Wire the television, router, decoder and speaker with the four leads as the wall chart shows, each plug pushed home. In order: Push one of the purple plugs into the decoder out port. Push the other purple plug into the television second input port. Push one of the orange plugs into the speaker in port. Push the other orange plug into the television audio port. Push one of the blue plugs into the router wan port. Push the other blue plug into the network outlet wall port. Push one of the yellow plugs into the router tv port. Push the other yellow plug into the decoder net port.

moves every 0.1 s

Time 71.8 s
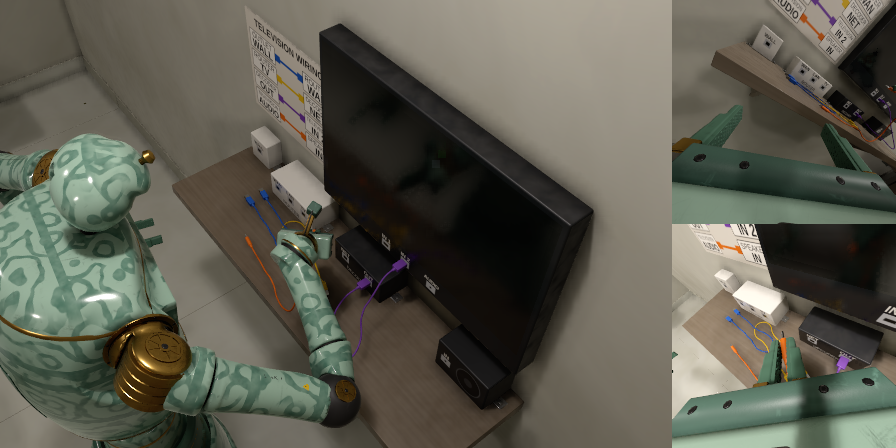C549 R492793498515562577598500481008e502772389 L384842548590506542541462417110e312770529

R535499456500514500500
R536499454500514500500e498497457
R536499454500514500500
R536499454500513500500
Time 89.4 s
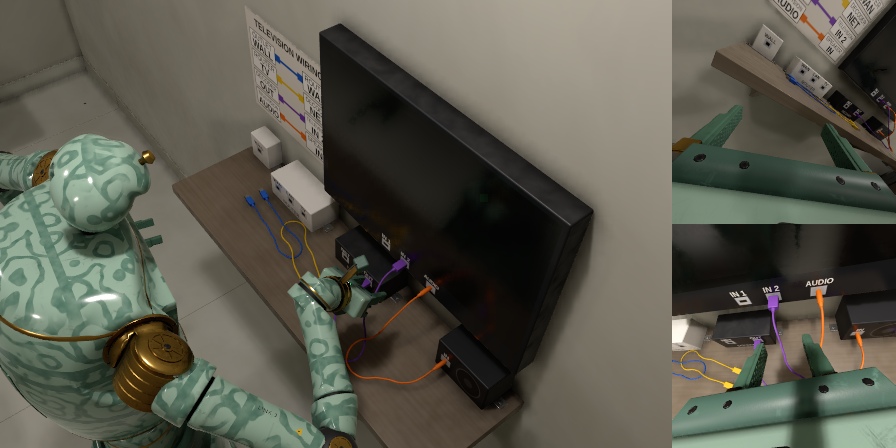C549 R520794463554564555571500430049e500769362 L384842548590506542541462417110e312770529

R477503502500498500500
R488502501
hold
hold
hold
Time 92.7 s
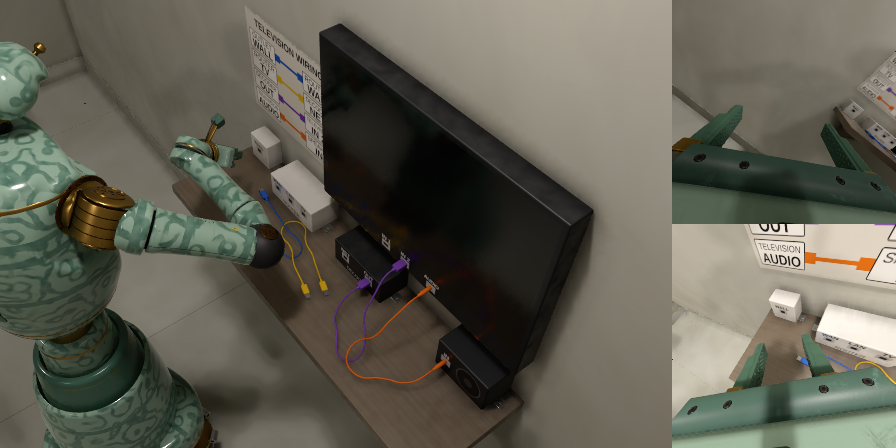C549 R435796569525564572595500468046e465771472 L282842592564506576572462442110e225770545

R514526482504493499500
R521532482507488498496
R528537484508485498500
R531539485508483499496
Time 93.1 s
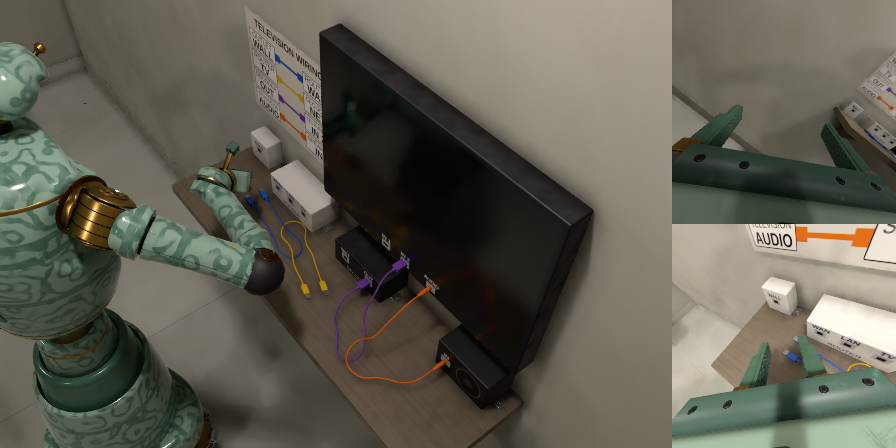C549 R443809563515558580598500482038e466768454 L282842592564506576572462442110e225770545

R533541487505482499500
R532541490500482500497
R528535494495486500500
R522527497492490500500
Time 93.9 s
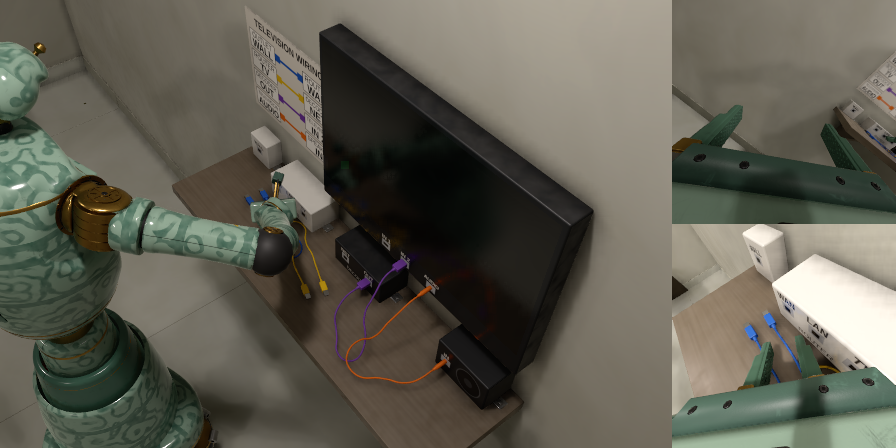C549 R461831558491564577599500512031e471754457 L282842592564506576572462442110e225770545

hold
hold
hold
R502506500500500500497
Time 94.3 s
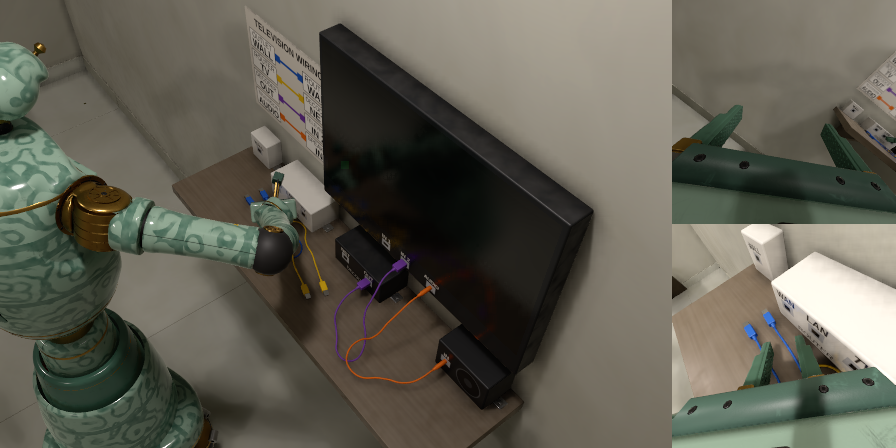C549 R461832558491564576599500512031e471754457 L282842592564506576572462442110e225770545

R504513501
R504518501500500500496
R503519501500500500495
R501516500
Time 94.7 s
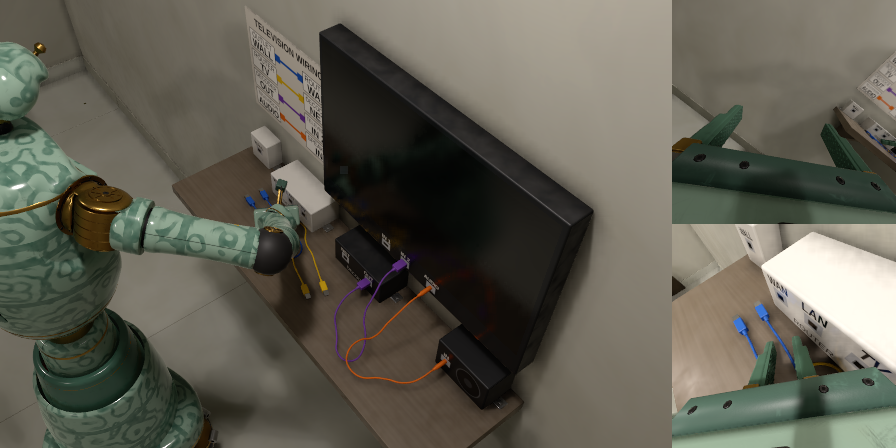C549 R462839558491564576599500512023e470758460 L282842592564506576572462442110e225770545

R501511499
hold
R501503500
hold
hold
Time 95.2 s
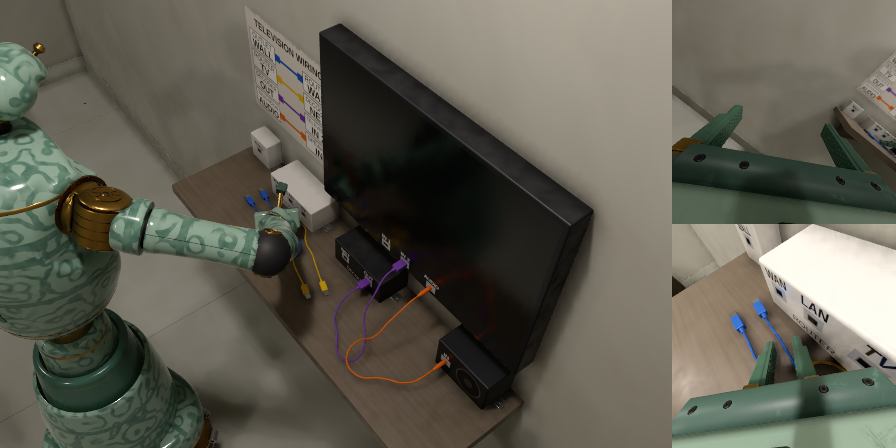C549 R462840558491564577599500512023e470760460 L282842592564506576572462442110e225770545

R501502500499500500476
R501501500
hold
hold
hold
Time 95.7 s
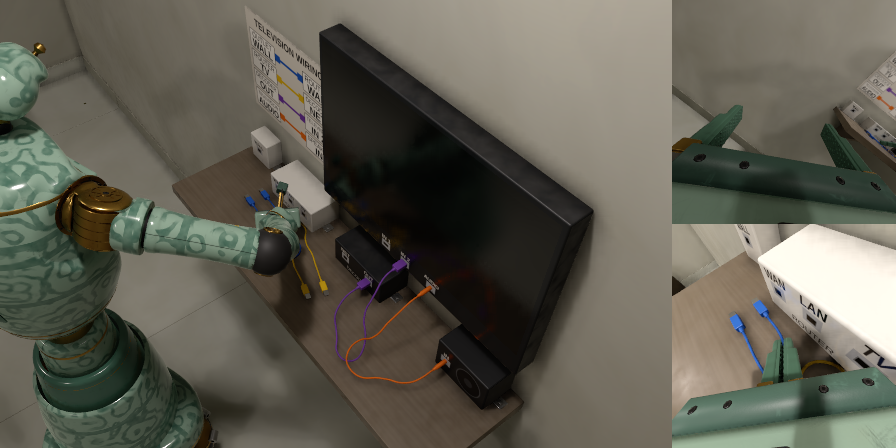C549 R463840558491564576599500512002e470759460 L282842592564506576572462442110e225770545

hold
R498492499500499500500
R496481498500498500500
R494472497500497500500
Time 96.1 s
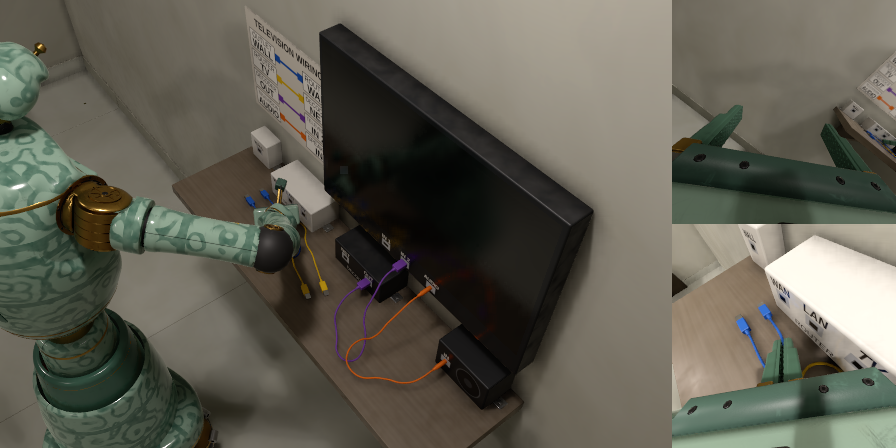C549 R462836558489564576599500514002e470756460 L282842592564506576572462442110e225770545

R490469494500497500500
R481474491500496500500
R472483489500496500500
R467492487500496500500
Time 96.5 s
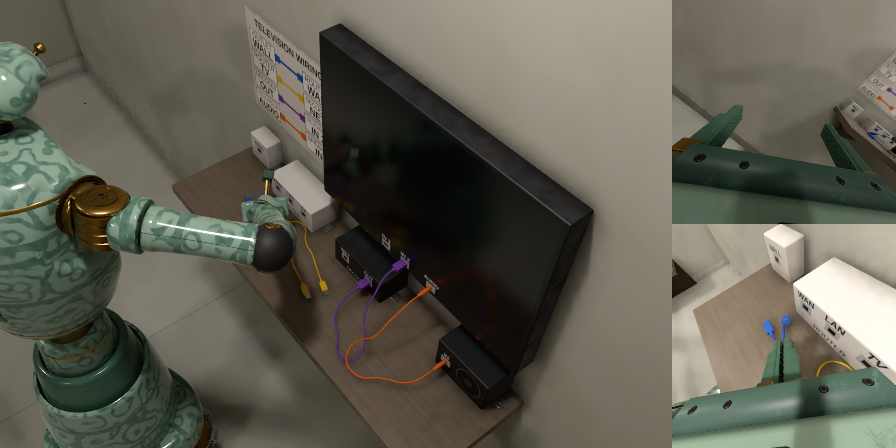C549 R453826554486564575598500519002e471749455 L282842592564506576572462442110e225770545

R466499487500496500500
R466505487500495500500
R469510488500495500500
R477520491500496500500
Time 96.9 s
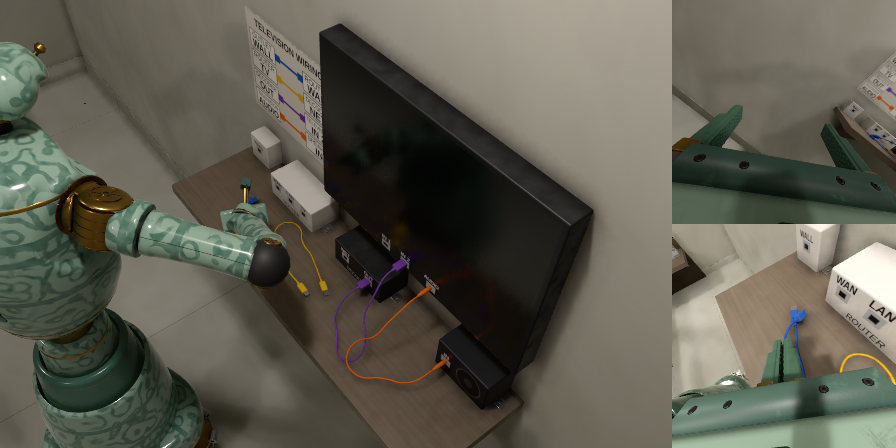C549 R440829549481565574597500525002e470754450 L282842592564506576572462442110e225770545

R486527494500496501500
R493527497
R497521499500498500500
R499512500
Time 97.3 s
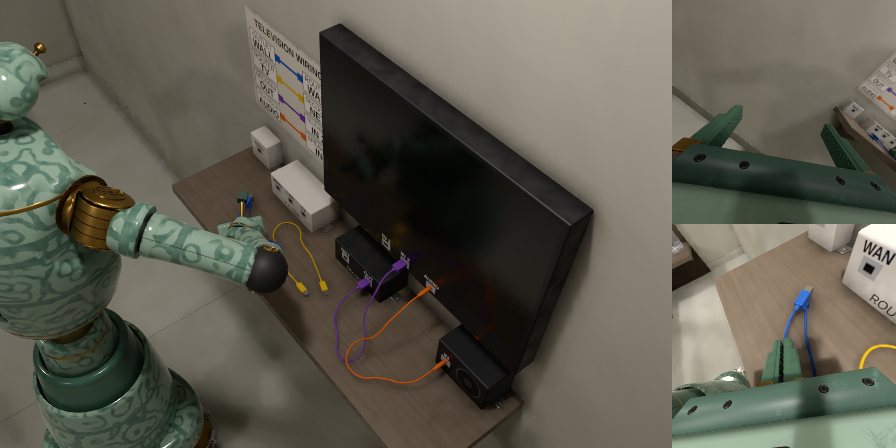C549 R437839548478564573596500529002e468761451 L282842592564506576572462442110e225770545

hold
hold
hold
R500500500500500500528
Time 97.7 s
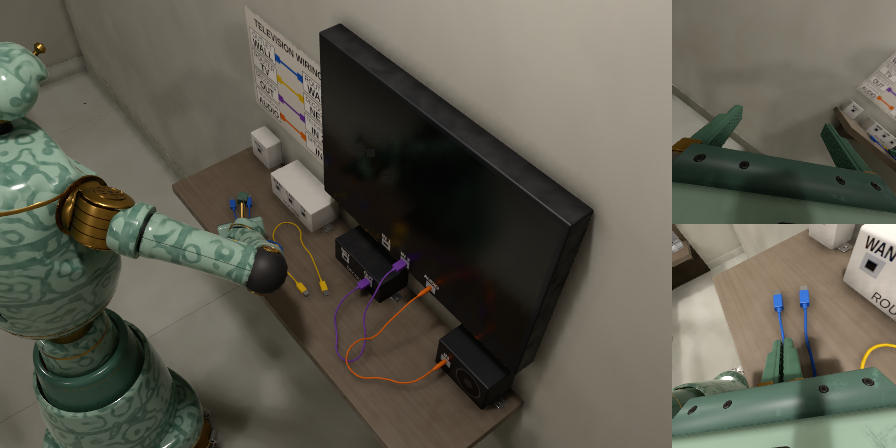C549 R437840548478564573596500529002e468762451 L282842592564506576572462442110e225770545

hold
hold
hold
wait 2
R500491500500500500503
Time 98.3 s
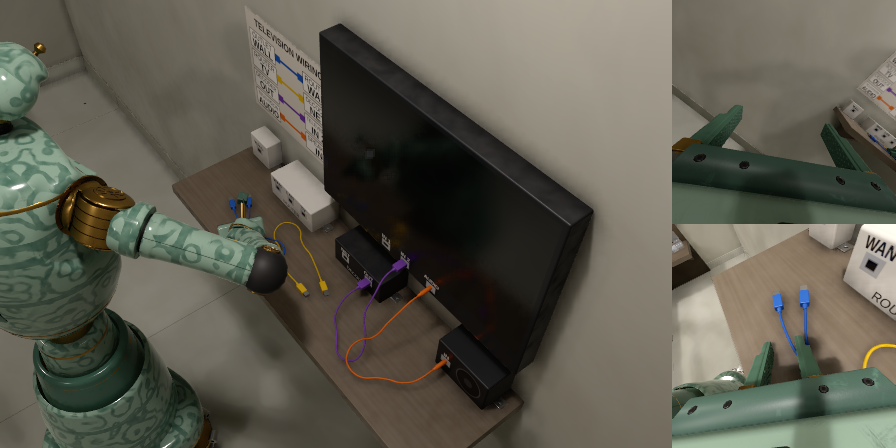C549 R437840548478564573596500529030e468762452 L282842592564506576572462442110e225770545

R500482502500500500506
R498474508
R495471516500499500503
R491477528e504494521
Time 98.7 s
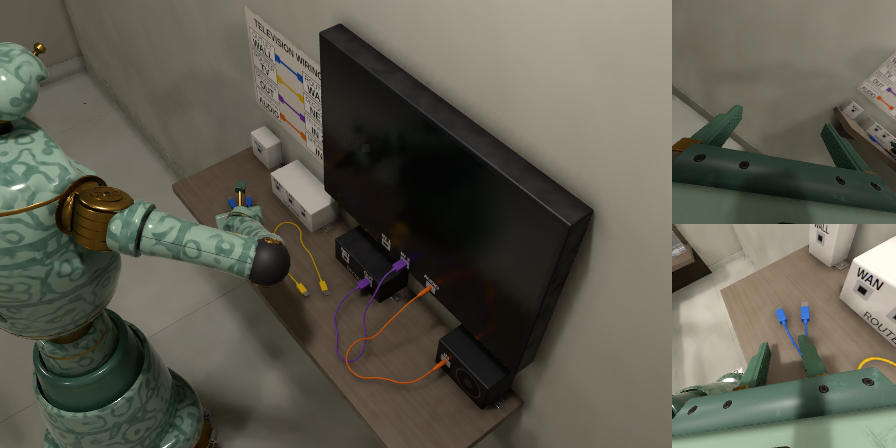C549 R437830551478564573596500529039e470756453 L282842592564506576572462442110e225770545

R489486537500499500504e502503531
R489498537e500509534
R491504531
R494510519
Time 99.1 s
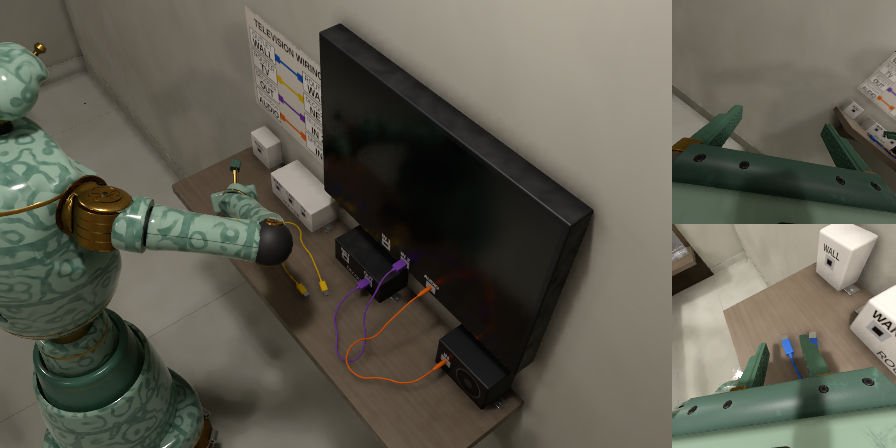C549 R432828565477565573595500530043e470759466 L282842592564506576572462442110e225770545

R497510509
R499507503
R500502501
hold
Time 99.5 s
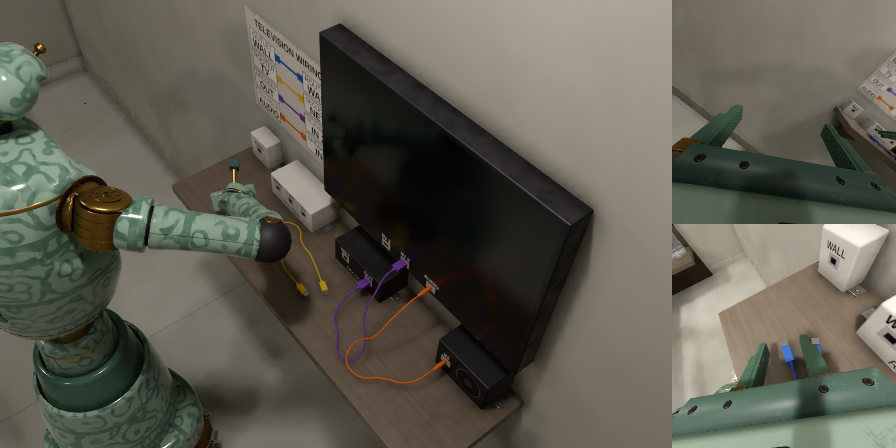C549 R431831568477564573595500530043e469761469 L282842592564506576572462442110e225770545

hold
hold
R500505500500496500493
R500511500500492500487
R500515500500489500500
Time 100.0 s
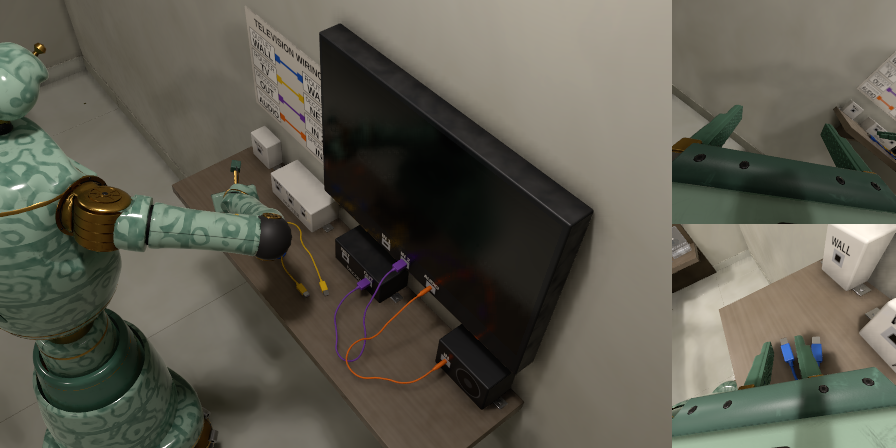C549 R431833568473564572594500535030e469759472 L282842592564506576572462442110e225770545

R500517500500489500500
R501516500500492500500
R500514499
R500509499
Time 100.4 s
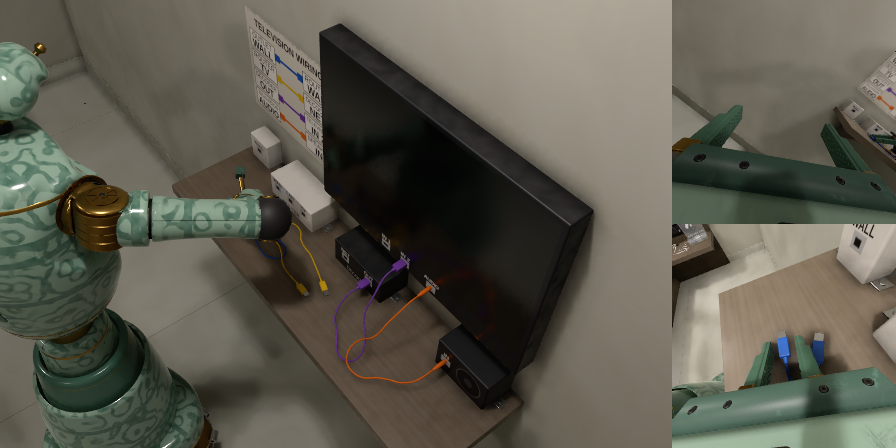C549 R431840568465564568589500545030e469756479 L282842592564506576572462442110e225770545

R500503500500500500497
hold
hold
hold
hold
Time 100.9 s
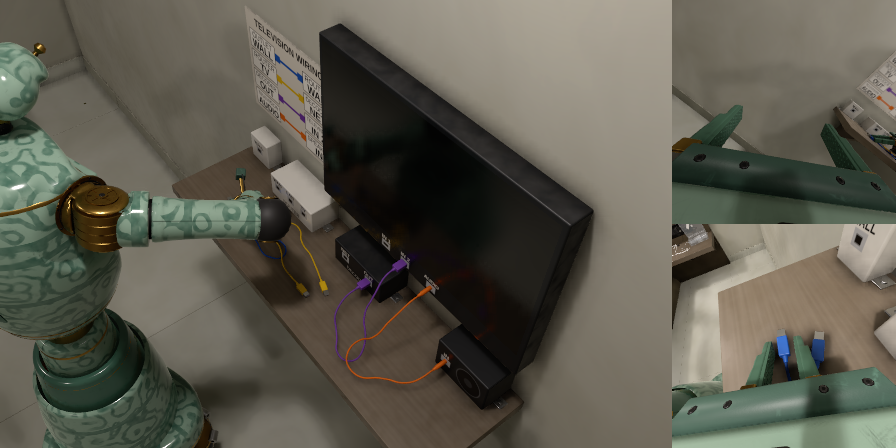C549 R432840568465564569589500545027e469757480 L282842592564506576572462442110e225770545

R499502500500500499472
hold
R500501500
hold
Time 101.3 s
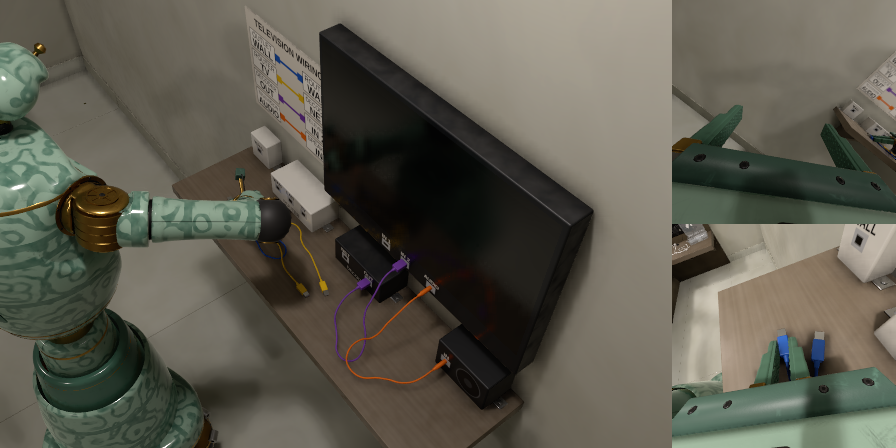C549 R431840568465564569589500545014e469757479 L282842592564506576572462442110e225770545

hold
hold
R500495500499502500500
R501489501499504500500
R501486501500509500500
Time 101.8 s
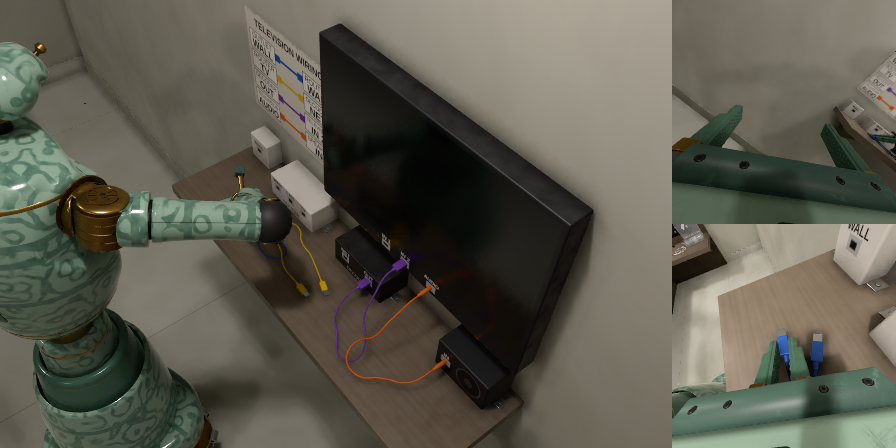C549 R432838568468565569591500542014e469756478 L282842592564506576572462442110e225770545

R503489500501514500500
R506491500501518500500
R508491500500520500500
R509490500500520500500
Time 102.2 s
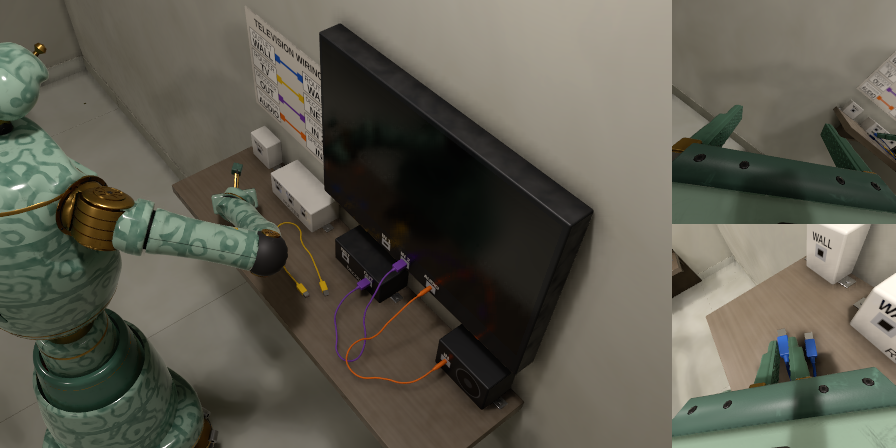C549 R434834568487565575598500518014e467768467 L282842592564506576572462442110e225770545

R509491500501520500500
R510492500501519500500
R511494499500519500500
R512495499500520500500
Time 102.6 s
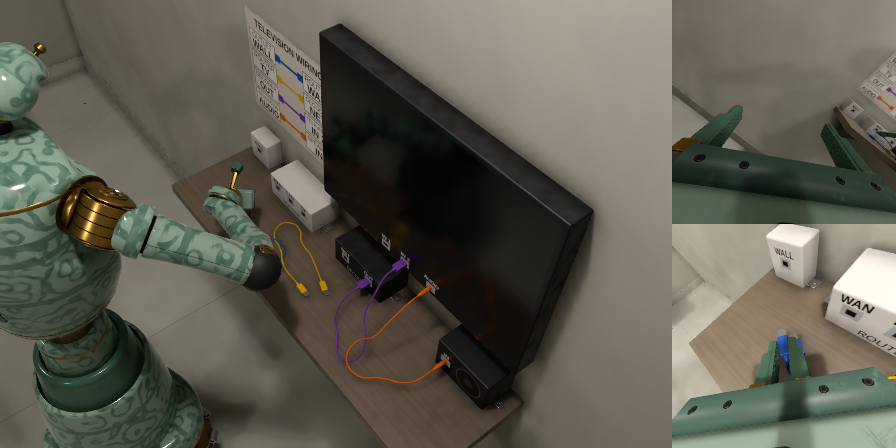C549 R439831568507565576600500490014e464775463 L282842592564506576572462442110e225770545

R511496498500520500500
R512497498500519500500
R513498498500519500500
R513500498500520499500
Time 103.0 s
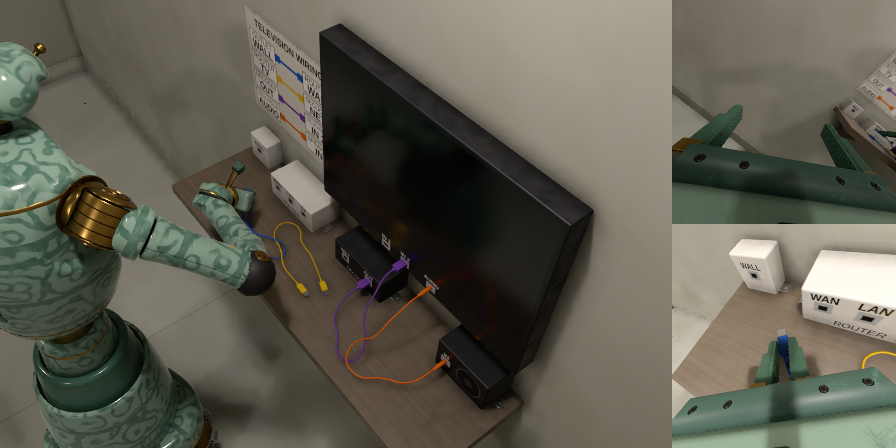C549 R444830567528564571593500463014e460780464 L282842592564506576572462442110e225770545

R512500498500520499500
R512500498500519500500
R512500498500519500500
R512500498500519500500
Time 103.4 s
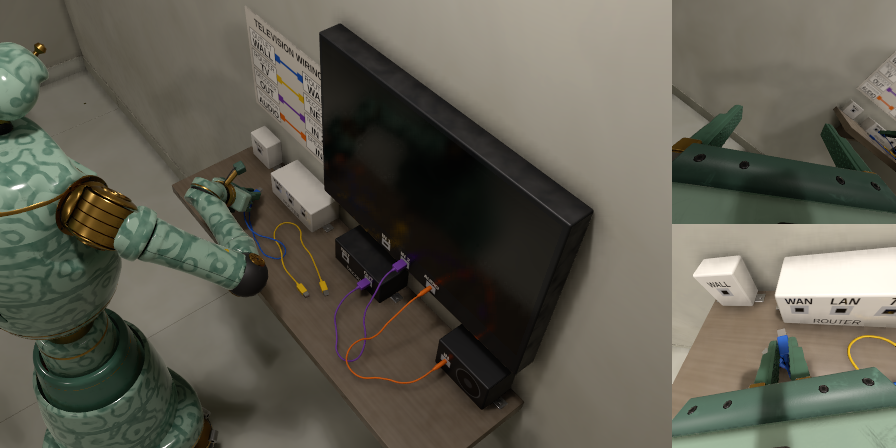C549 R449830566547564561579500439014e455787468 L282842592564506576572462442110e225770545

R512500499500519500500
R511500500500518500500
R509501501500516499500
R507501501500511500500
